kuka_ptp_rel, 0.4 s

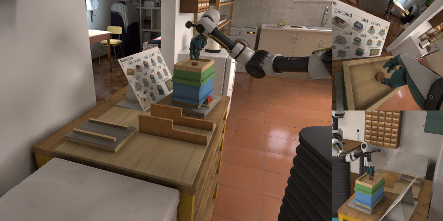R joints 51 62 65 16 -97 40, 386 -754 278, 0 0 -100, 23 -97 0, 29, tips 15 26 127, 27 73 129, 6 66 128, -10 40 68, -20 38 58. Torso joints 353. Base. Camera 661 567 572, -8 -90 -42, -100 9 1

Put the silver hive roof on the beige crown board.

GRIP(96.0)
SET_thumb({thumb_x -2.2, thumb_y -30.5, thumb_z -15.0})
SET_index({index_x -5.0, index_y 26.8, index_z -15.1})
SET_middle({middle_x -2.9, middle_y 33.6, middle_z -14.7})
SET_ring({ring_x -0.5, ring_y 73.3, ring_z 17.9})
SET_little({little_x -12.2, little_y 80.8, little_z 13.7})
